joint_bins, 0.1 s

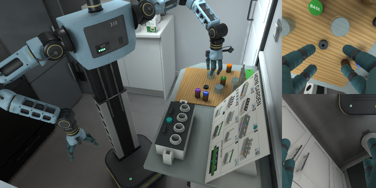R joints -10 83 -50 128 -141 53 149, 212 -319 -5, 0 0 -100, 0 100 0, 112, tips 19 -66 131, 19 66 131, -19 66 131, -19 -66 131. L joints 28 99 -53 110 -91 64 -20, 348 465 143, 0 -1 -100, 82 -57 1, 39, tips 18 28 131, 19 -28 131, -19 -28 131, -19 28 131. Torso joints 905. Base. Camera 906 -323 761, -68 38 -62, 57 81 -14

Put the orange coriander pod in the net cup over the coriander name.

128 128 128 128 128 128 128 255 128 128 128 128 128 128 128 128 128 128 128 128 127 130 124 113 139 124 115 90 128 128 128 128 128 128 128 128 128 128 128 128 128 128 128 128
